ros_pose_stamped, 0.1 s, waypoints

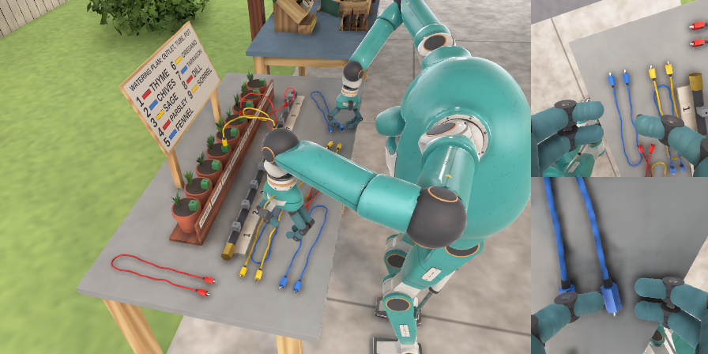R 320 -349 6, 11 4 -99, -93 -35 -12, 26, tips 0 -22 129, 12 21 131, -12 21 131. L 369 418 231, 2 1 -100, 94 -34 2, 26, tips 0 22 129, 12 -21 130, -12 -21 130. Base. Camera 190 1028 933, 25 -72 -65, -96 -25 -8
right_pose: {position: {x: 0.3195, y: -0.3490, z: 0.0064}, orientation: {x: -0.820, y: 0.570, z: -0.035, w: 0.051}}
right_gripper: {position: 0.0264}
right_thumb: {thumb_x: 0.0000, thumb_y: -0.0222, thumb_z: 0.1291}
right_index: {index_x: 0.0115, index_y: 0.0214, index_z: 0.1305}
right_middle: {middle_x: -0.0115, middle_y: 0.0211, middle_z: 0.1307}
left_pose: {position: {x: 0.3686, y: 0.4184, z: 0.2312}, orientation: {x: 0.818, y: 0.575, z: 0.013, w: 0.003}}
left_gripper: {position: 0.0262}
left_thumb: {thumb_x: 0.0000, thumb_y: 0.0218, thumb_z: 0.1291}
left_index: {index_x: 0.0115, index_y: -0.0215, index_z: 0.1303}
left_middle: {middle_x: -0.0115, middle_y: -0.0215, middle_z: 0.1303}
base: {forward: 0.0000, left: 0.0000, turn_left: 0.000}

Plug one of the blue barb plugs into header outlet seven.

right_pose: {position: {x: 0.3253, y: -0.3474, z: 0.0024}, orientation: {x: -0.848, y: 0.526, z: -0.037, w: 0.063}}
right_gripper: {position: 0.0271}
right_thumb: {thumb_x: 0.0000, thumb_y: -0.0221, thumb_z: 0.1291}
right_index: {index_x: 0.0115, index_y: 0.0221, index_z: 0.1306}
right_middle: {middle_x: -0.0115, middle_y: 0.0209, middle_z: 0.1306}
left_pose: {position: {x: 0.3688, y: 0.4188, z: 0.2318}, orientation: {x: 0.822, y: 0.570, z: 0.012, w: 0.005}}
left_thumb: {thumb_x: 0.0000, thumb_y: 0.0215, thumb_z: 0.1287}
left_index: {index_x: 0.0115, index_y: -0.0217, index_z: 0.1303}
left_middle: {middle_x: -0.0115, middle_y: -0.0217, middle_z: 0.1303}
base: {forward: 0.0000, left: -0.0004, turn_left: 0.000}
